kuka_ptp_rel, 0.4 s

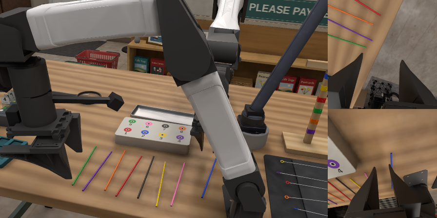R joints 80 31 83 53 89 1, 125 112 38, 2 23 -97, -98 19 3, 26. L joints -1 28 72 83 89 3, 398 296 109, -6 -3 -100, -7 100 -2, 75. Camera 218 740 466, 3 -88 -47, -100 -7 6

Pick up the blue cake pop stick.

R: PTP_REL {A1 1.81, A2 3.29, A3 -1.81, A4 -1.22, A5 0.16, A6 5.21}
R: GRIP(26.5)
